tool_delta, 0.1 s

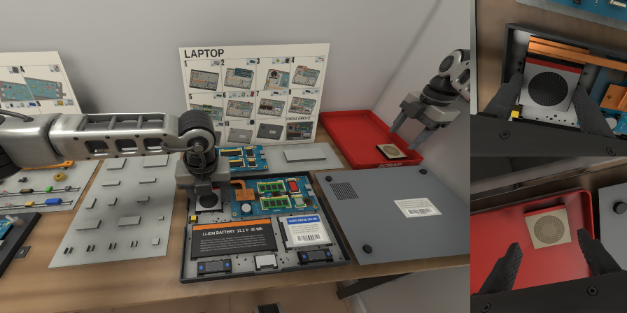R 515 367 441, 0 100 0, 10 0 -99, 70. L -68 411 256, 0 100 0, 100 0 10, 63. Base. Head -6 46. Camera 441, 0 72 70, 100 0 0

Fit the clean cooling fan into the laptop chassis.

R500500500 L500500500500500500515 B500500500 E501500
